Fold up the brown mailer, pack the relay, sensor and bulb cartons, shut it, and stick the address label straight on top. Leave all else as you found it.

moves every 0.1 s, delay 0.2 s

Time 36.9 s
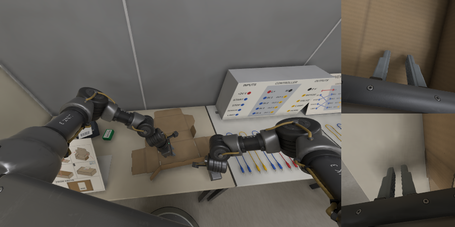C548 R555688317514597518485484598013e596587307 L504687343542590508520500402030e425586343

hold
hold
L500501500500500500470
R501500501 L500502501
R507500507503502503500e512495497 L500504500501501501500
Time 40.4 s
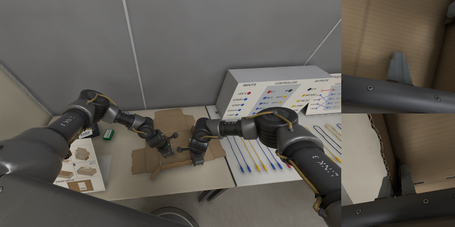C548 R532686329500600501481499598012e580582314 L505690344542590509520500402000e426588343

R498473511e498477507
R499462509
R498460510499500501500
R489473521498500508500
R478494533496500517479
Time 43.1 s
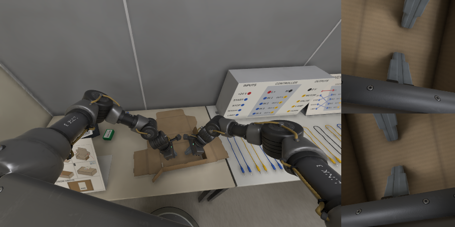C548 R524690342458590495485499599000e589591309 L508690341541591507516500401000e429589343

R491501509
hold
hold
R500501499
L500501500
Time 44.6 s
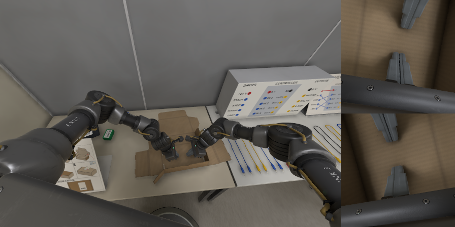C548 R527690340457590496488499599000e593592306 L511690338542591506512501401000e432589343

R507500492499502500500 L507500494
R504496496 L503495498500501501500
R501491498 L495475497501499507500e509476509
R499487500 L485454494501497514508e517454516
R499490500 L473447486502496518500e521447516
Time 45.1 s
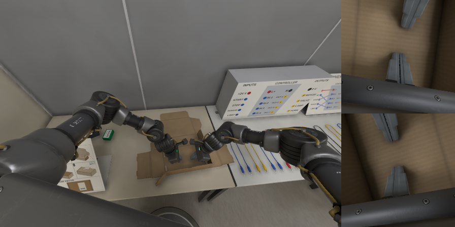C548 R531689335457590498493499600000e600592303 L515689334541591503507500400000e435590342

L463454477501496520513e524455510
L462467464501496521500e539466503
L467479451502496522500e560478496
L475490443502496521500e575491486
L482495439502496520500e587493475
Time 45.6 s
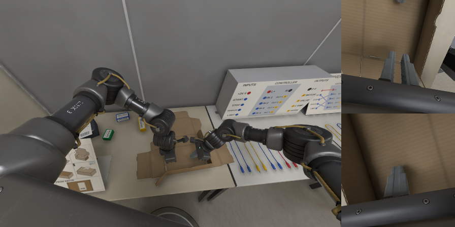C548 R531685335457590498493499600000e602590303 L501668324513599507512505401013e447568348

L487498448502496517500e577496471
L490499459502497513500e558501473
L493500476500499508500
hold
L498500500500500501500
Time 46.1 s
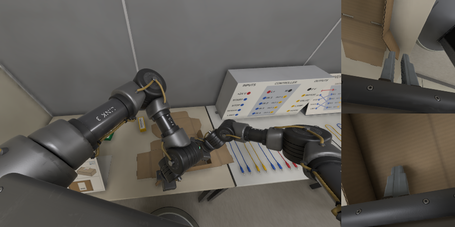C548 R530686335457590498493499600000e601590304 L492665298483598510516513402013e482566338

hold
R501500499
R496502500500498497500 L500510499498503497500
R483506504500492492500 L499532498493509491500
R477508506500490490500 L498550498492512488500
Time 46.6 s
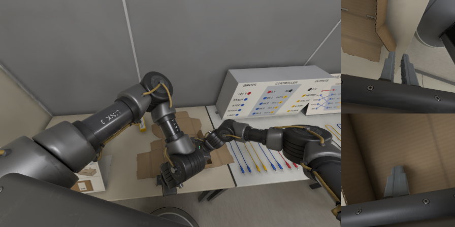C548 R531686335457590498493499600000e602590303 L492665295480597510515513402013e486566335

R483509505 L496556500495508491500e458553503
R495509502 L492546502500502497500e470548495
R502508499500500500500 L484525505507497503500
R503506498 L477508511513493503500
R503508498 L472502517518491499500e514505492
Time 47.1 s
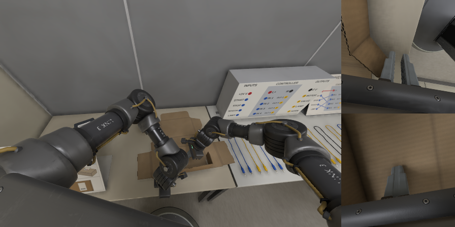C548 R525690336467594494483500599000e590590308 L491687294493600504504504400013e471587337

R502510498 L474502522518491493507e508504495
R502510499499500499500 L485502525512491487500e480504505
L497502522503492484526e442505515
L504501518496495485500e419502518
L509499516492499489528e419500512
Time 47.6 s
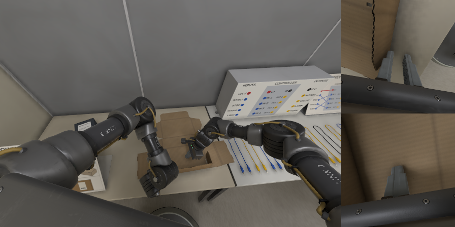C548 R524690338466594495483499599000e588591309 L479689304497596528520528406020e468591337

L514498512490503492500e436499505
L517496509489506495523e458496502
L518495507490509499500e483493503
L521495509490509504500e510487506
L524495511489505511500e540484506
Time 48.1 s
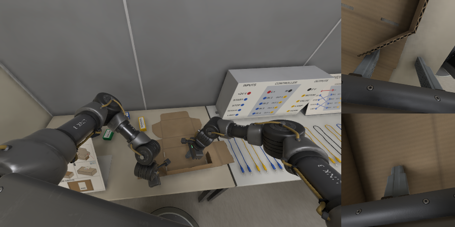C548 R525690338466594494483500599000e588591309 L483689311513598516525512404076e436591343

L527494512491501513500e551483504
L529496509
L528498505498500503500
L524500504
L522500504500500500483
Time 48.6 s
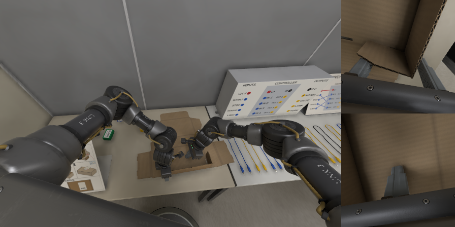C548 R524690338466594494483500599000e587591309 L494686315500600500517500401076e450585344

L521501502
L519501499500500500461
L515501496
L510500496500500500463
L505500499
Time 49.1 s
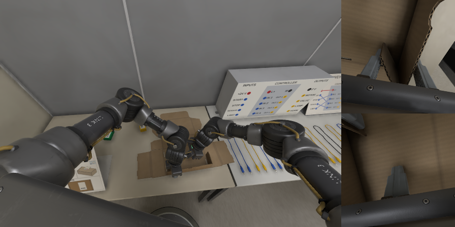C548 R524690338466594494483500599000e587591309 L506686316499600500517500402047e461586342

hold
L501500499499500499496
hold
hold
L500499500499501500516
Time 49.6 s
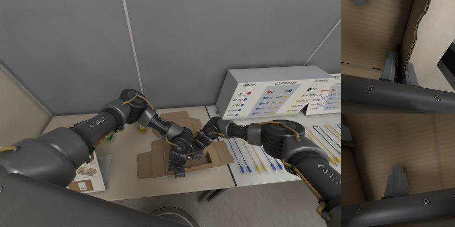C548 R524690338466594494483500599000e588591309 L508686315499600501518501402012e463586341

L500497504
L499490508499501500538
L498480511e495481508
L499469511e495473510
L500459509e495467511
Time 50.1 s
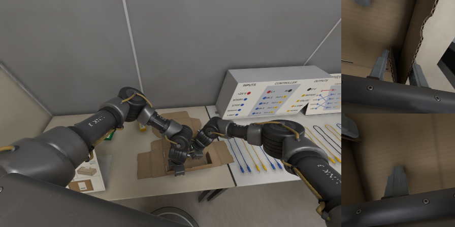C548 R524690338466594494483500599000e587591309 L508683317499600500517501401043e462584342

L491460514499502500500e485467512
L472472526499509500500e466471513
L453485537500514500487e446476513
L441496539500516500500
L439506538499516500474
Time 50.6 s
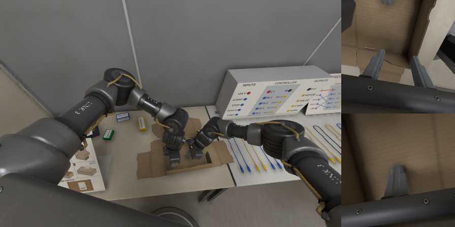C548 R524690338466594495483500599000e587591309 L500666325500600500509500400050e455569348

L442514538499516500500
L445524538500515501466e448505494
L452536534500513501500e464511493
L465543527500510500500
L481544515500506500500
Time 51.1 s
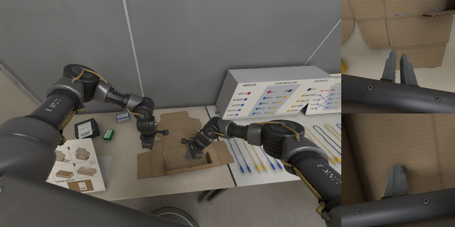C548 R524690338466594494483500599000e588591309 L471673344500600500481500402002e424567348

L495534506
L501518501
L502505501
hold
hold
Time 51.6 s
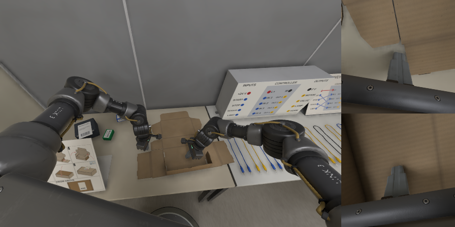C548 R524690338466594494483500599000e587591309 L463688350499600499474499403000e420576346

hold
hold
L501501502
hold
L502501502
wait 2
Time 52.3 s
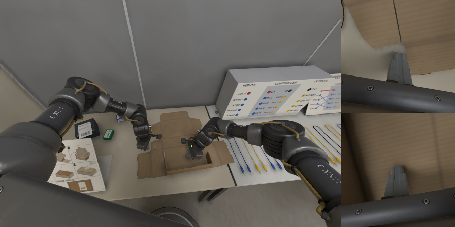C548 R524690338466594494483500599000e588591309 L464688350500600500474500403000e420576346

L499501501
hold
L500506503500501500500
L501511504
L502511503
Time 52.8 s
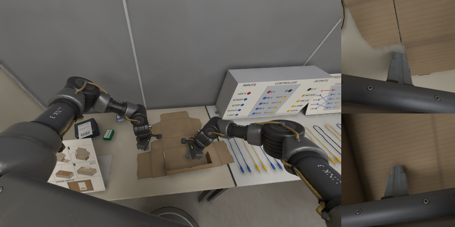C548 R524690338466594494483500599000e588591309 L464688350500600500474500403000e420576346

L503507502
L505503502
L506502502
L506502502
L505501502
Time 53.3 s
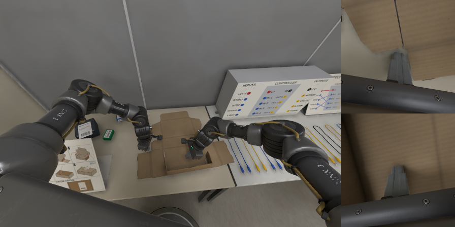C548 R524690338466594494483500599000e588591309 L465692351500600500473500404000e422579346

L504499502
L504495502
L504489502
L505485502
L508482503e501485504
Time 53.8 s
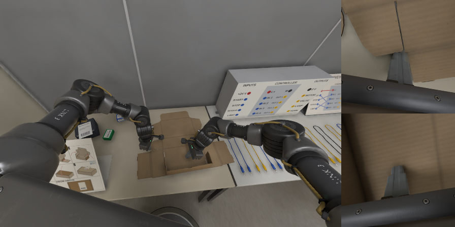C548 R524690338466594494483500599000e588591309 L466691351499600500473499404000e423579346

L512479503
L518478504
L524481505500500498500
L531486506501501495500
L534493507501501492500
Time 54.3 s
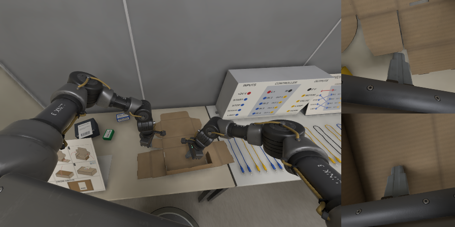C548 R525690338466594494483500599000e588591309 L470681352499600500474499404000e425572348

L534499507501500490500
L532503507502500490500
L529508507502500490500e506508499
L528512506502500490500e506512498
L526518505
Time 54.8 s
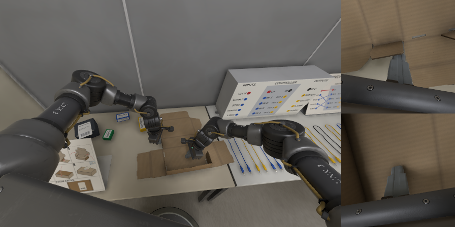C548 R524690338466594494483500599000e588591309 L485677354511599502473505404000e428572348

L523522505500500497500
L517523504
L511521503
L506516502
hold
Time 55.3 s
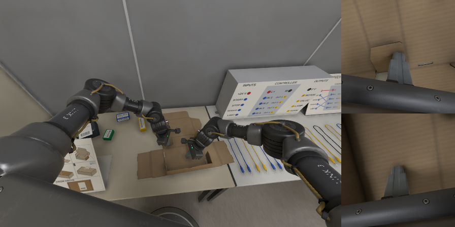C548 R524690338466594494483500599000e587591309 L497686356520598503474509404000e435580347

L496491500
L489476499
L477467498499500504500
L466469496499502508500e481469506
L460480498503515511500e487471505
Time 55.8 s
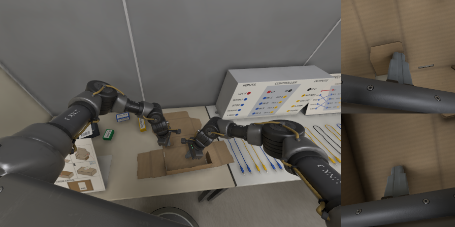C548 R524690338466594494483500599000e587591309 L496685356521598504474509404000e433579347

L459492503507532512500e493475504
L469502516510541513500e503490502
L483505531511543514500e511500501
L498508538511543514500e523506501
L508510539510542514500e528509500
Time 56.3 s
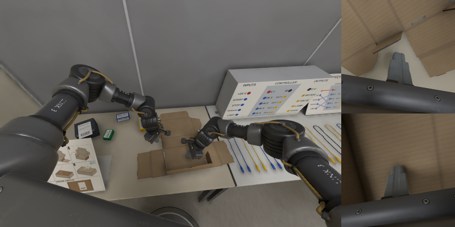C548 R524690338466594494483500599000e588591309 L479676357505599509439510421000e428567349

L516510531509536511500e525514498
L519509520507529509500
L514507505504517505500
L509503493502506502500
L504498489502500500500
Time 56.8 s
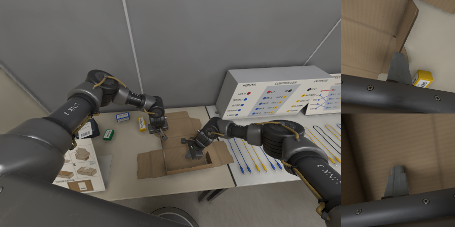C548 R524690338466594494483500599000e587591309 L482681373496597525402501478000e440572348

L503493491502500500500
L502490490502500500500
L503488487503500500500
L504487482503500501500
L505488479503500501500
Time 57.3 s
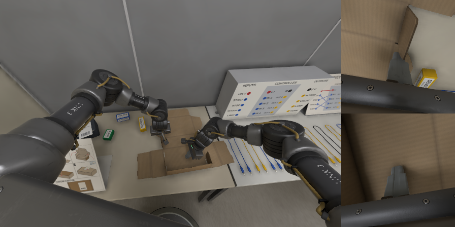C548 R524690338466594494483500599000e588591309 L484678369495595530401500484000e442571349

L506491475503500501500
L507495472503500501500
L507499471503500501500
L507503471503499501500e524506497
L505507473503499501500e526509495
